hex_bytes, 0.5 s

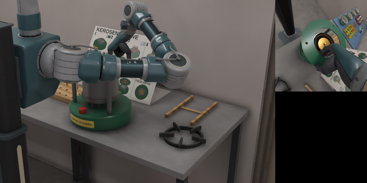R -53 598 1603, 27 96 -10, -92 29 27, 32, tips 15 24 123, 24 71 125, 6 70 125, -10 43 56, -22 41 51. Base. Camera 840, 0 40 91, 100 -1 0

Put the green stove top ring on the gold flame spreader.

80581E8828497F6806D1C800800800800800800800800800800800800800800800800800800
